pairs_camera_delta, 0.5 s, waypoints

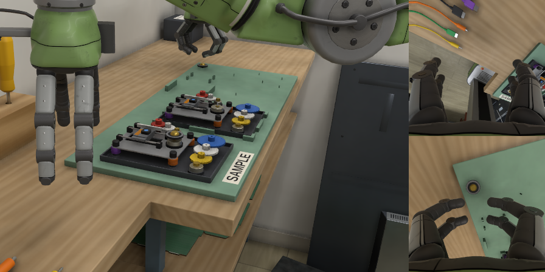R -12 -219 1308, -7 93 36, 87 23 -44, 36, tips 18 -27 131, 18 25 131, -18 25 131, -18 -25 131. L -149 5 547, -6 91 40, -15 -40 90, 126, tips 18 74 147, 18 -74 147, -18 -74 147, -18 74 147. Base. Camera 374, 6 -92 -40

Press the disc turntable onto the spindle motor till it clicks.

R: position x=-4 y=+18 z=+25 rotation rx=+2.1 ry=+0.2 rz=-0.2 grip=-3 thumb thumb_x=+0 thumb_y=+2 thumb_z=+0 index index_x=+0 index_y=-1 index_z=+0 middle middle_x=+0 middle_y=-1 middle_z=+0 ring ring_x=+0 ring_y=+0 ring_z=+0 | L: position x=+0 y=+0 z=+0 rotation rx=+0.0 ry=+0.0 rz=-0.1 | base forward=+0 left=+0 turn_left=+0.0
